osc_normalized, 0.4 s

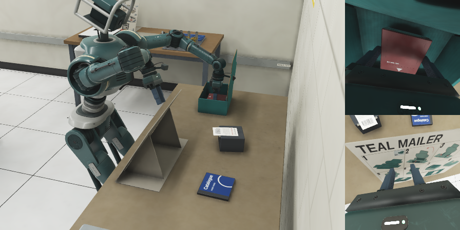R 336 -102 1037, 45 -22 -86, -1 -97 24, 42. L 500 423 840, -1 0 -100, 4 -100 0, 110. Base. Camera 820 -1545 1757, -25 85 -46, 96 29 1

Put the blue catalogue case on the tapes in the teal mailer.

[0.234, -0.021, 0.268, 0.050, 0.076, 0.087, 0.10, -0.001, 0.002, 0.253, 0.000, 0.000, 0.000, -1.00, 0.000, 0.000, 0.000]
